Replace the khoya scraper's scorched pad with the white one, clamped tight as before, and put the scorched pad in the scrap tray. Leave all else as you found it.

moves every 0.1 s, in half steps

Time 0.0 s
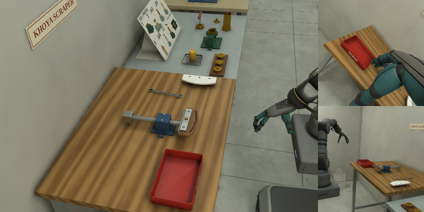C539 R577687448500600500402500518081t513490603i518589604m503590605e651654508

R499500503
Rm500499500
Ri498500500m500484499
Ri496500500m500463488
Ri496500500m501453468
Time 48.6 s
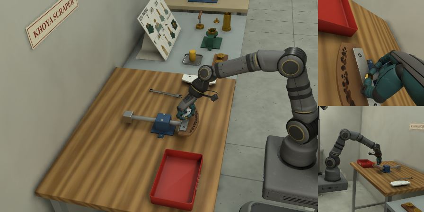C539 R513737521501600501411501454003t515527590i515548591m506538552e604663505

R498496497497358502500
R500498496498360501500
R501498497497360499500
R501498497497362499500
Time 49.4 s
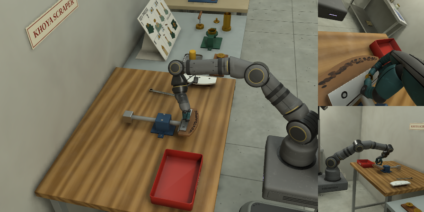C539 R513737520500600500514500401004t515527590i515548592m506538552e581686522

R501498502499500498500
hold
hold
Rt500506498
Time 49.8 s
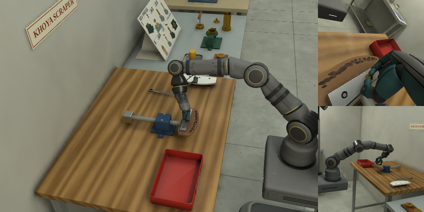C539 R513737520500600500514500401004t515527590i515548592m506538552e580686522

R501496502500504500500t500503499i501497498
R501494502500512500500t500499500i500500501
R500494504500538500500i500501500
R500494504501572502500t500498500i499501500
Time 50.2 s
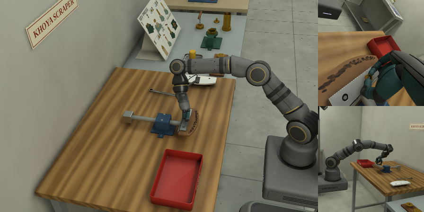C539 R513736520500600500501500400005t515526590i515550593m506538552e582685522

R500496504500600500500t500497500i500502499
R500498504500612500500t500496500i500503499
R500500504500616500500i499506499m500499504
R500500504500616500500t500499500m500498506
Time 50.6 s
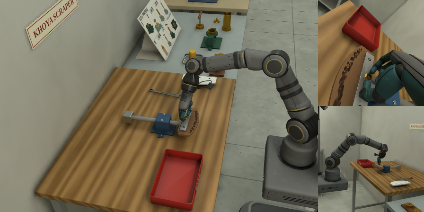C539 R513736521501600500440500420011t514522590i515555592m506537555e595672518

R501498502500616500500i500503500m500498506
R502500503500616500500m499500505
R501500502501616502500m499501504
R502502503501614502500
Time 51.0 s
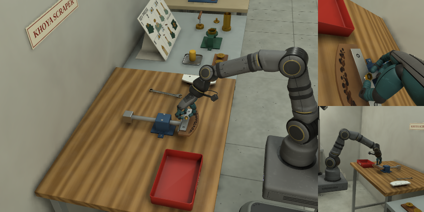C539 R513736521501600500402501478011t514523590i515556592m505536561e605663504

R501502502501608502500
R501502502500598500500i500499500
R500500500501578502500
R498500501501548502500
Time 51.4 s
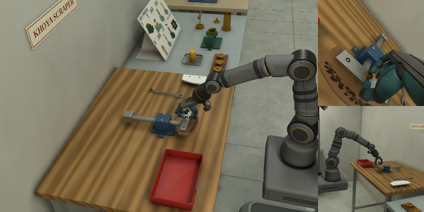C539 R514737521500600500405500532011t514523590i515556592m505537562e609660495

Rm500500501
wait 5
R498500501
hold
hold
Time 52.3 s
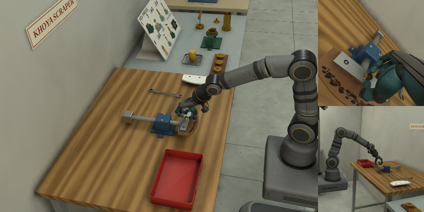C539 R513737522500600500407500537011t514523590i515556592m505537562e609660495

hold
R500500500t500504500i500495500
hold
Rt500504500i500495500
Ri501495500
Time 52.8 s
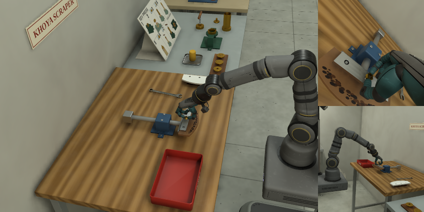C539 R514737521500600500407500537006t514526590i515551592m505537562e609660495

Rt500502500i501495500
Rt500498500i500499499
Rt500500499i500498498m500500499
Rt501503498i501496497m500500497
R500502500499488498500
R498502501499460498500i501495498m500500497
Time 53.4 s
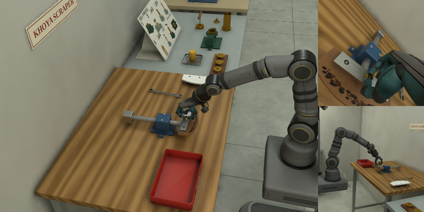C539 R513737521500600500407500536004t515527589i516549591m505537560e609660495

R498500501499432498500t500503499m500500497
R496500500498408501500
R495498498499388503500m500500497e477520570
R496498497499372503500
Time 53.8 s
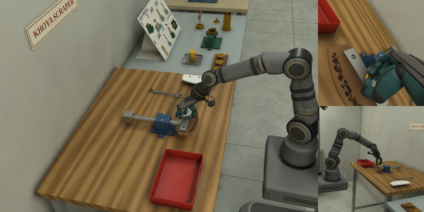C539 R513737521501600500401501489003t515527589i516548591m505537557e606662501

R496498497499362503500m500500498
R498498497499358503500m500500498
R499500498498360501500
R501500497500360500500
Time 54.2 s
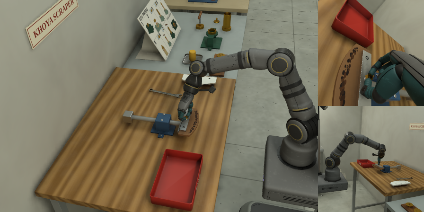C539 R513737521500600500441500419003t515526590i516548591m505537554e597671518

R503502496500360500500m500501498
R503502498500378500500
R503502501502422499500
R501502502502464499500
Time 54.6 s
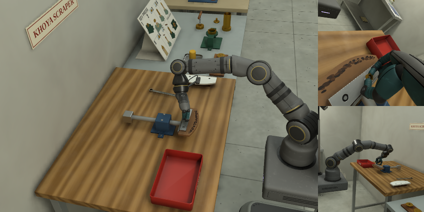C539 R513737520499600499510499400004t515527590i516548591m505538552e582686524

hold
R500500500
hold
hold
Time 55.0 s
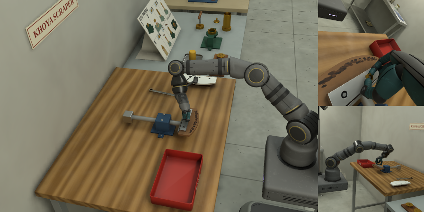C539 R513737520500600500514500401004t515527590i516548591m505538552e581687524

R500496500
R500494500
R500492500
R500492500
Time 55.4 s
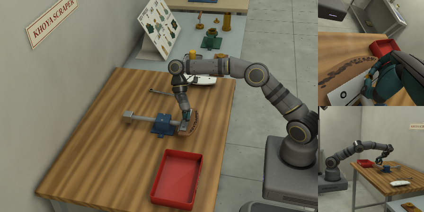C539 R513736520500600500514500401004t515527590i516548591m505538552e581687523

R500490500
R501488502
R501488502
R501488502
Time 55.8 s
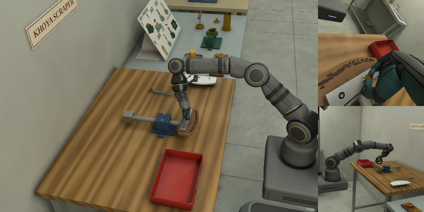C539 R513735520500600500514500401004t515527590i516548591m505538552e581687523

hold
R500496500
hold
hold
R507494521500506500500
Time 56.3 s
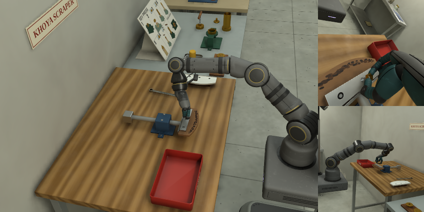C539 R513734520500600500514500401004t515527590i516548591m505538552e581687523

R514490545500516500500
R525490580500542500500
R530494602500566500500
R532496610500586500500
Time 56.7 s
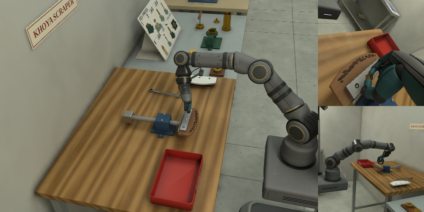C539 R516733531500600500494500400004t515527590i516548591m505538552e587684526

R532498606500594500500
R529498596500596500500
R529500592500598500500
R528500590500596500500
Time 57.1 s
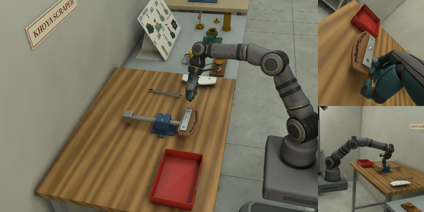C539 R521732547500600500447500415004t515527590i516548591m505538552e599677528

R529502592500596500500
R525512589500590500500
R523530581500584500500
R518560561500574500500
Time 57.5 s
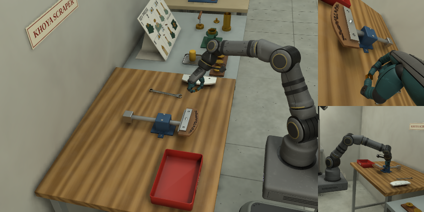C539 R527734564500600499407500463004t515527590i516548591m505538552e606672524

R513584539502562499500
R505594518502540499500
R501586506502520499500
R498570501
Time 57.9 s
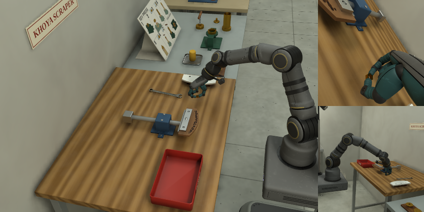C539 R528749569500600500400500491004t515527590i516548591m505538552e606672525

R500552500t501504499
R499528498
R500512500
hold
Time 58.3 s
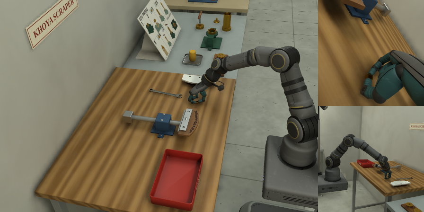C539 R528756569500600500400500492004t515527590i516548591m505538552e605674527

hold
Rt501503499i500497499
Rt500501500i500499500
R500498500500498500500t500499500i500501500
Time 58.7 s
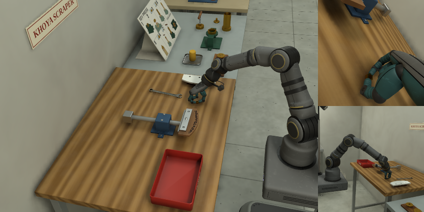C539 R528756569500600500400500492005t515526590i515548592m505538552e605674527

R500494500t500499500
R500470500t500498500i500502500
R500440500t500497500i500502500
R499408498500506500500t499494501i499507500m500500502
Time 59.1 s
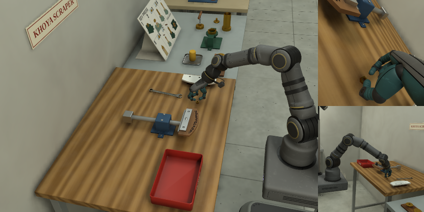C539 R529750569500600500400500491009t515523590i515551592m505538552e606672525

R497392495500510500500t498490500i498512499m500499505
R494398481500514500500t498491501i498512500m500498506
R487418461500516500500t499496500m500499506
R478448432500520500500m500500505
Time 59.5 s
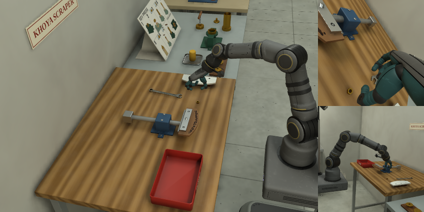C539 R527733565500600500400500500023t513514591i513563592m505536559e608667517

R470474407500522500500
R466490386500526500500
R463498376500526500500m500500501
R463500374498526501500
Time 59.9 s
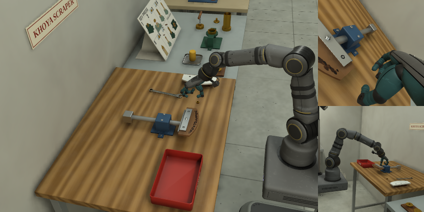C539 R521731546500600500401500515023t513515591i513564592m505536562e609662504

R462500375498522501500
R464504383500518500500
R466508395500514500500
R477524423
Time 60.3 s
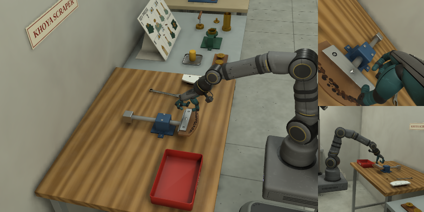C539 R515732526500600501403500525023t513515591i513564592m505536562e610660496

R484534452
R493540479
R497538490
R500526500
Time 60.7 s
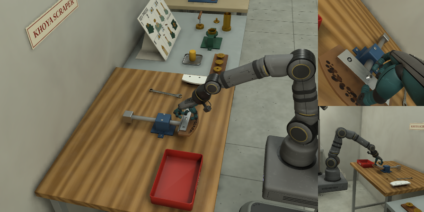C539 R513739521500600500403500526023t513515591i513564592m505536562e609661496

hold
hold
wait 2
Rt501505500i501495500
hold
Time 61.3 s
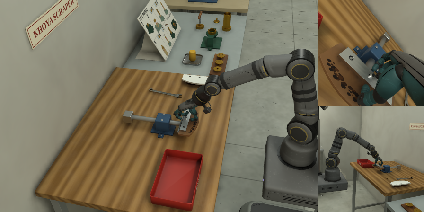C539 R513740521500600500403500526021t513516591i514563592m505536562e608661497

Ri501495500
Rt500503500i500495500
Ri500495500
Rt500502500i500495500
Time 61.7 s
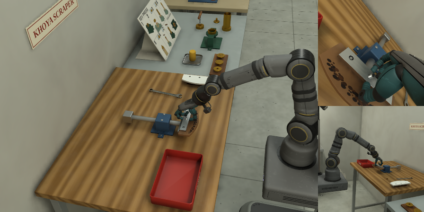C539 R513740521500600500403500526014t514520591i514557592m505536562e608661497

Rt500499499i500498499
R500500500t501503498i501496497m500500498
Rt501508497i502493496m500500497
hold
R500496500t500509497i501491497m500500497
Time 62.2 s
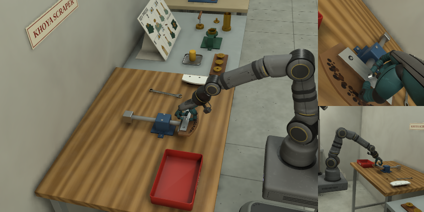C539 R513740521500600500403500526012t514521590i515555591m505536560e608661497

R498494501i501490497
R498490501i501490496m500500497
R499486503
R501482502
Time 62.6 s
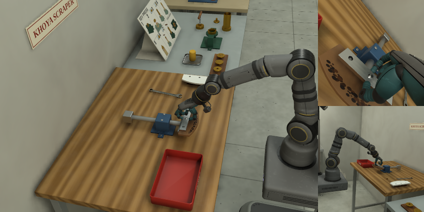C539 R513738521500600500403500526012t514521591i514555592m505536556e608661497

R501478502m500500498
R500474500
R498472501
R498476501m500501498
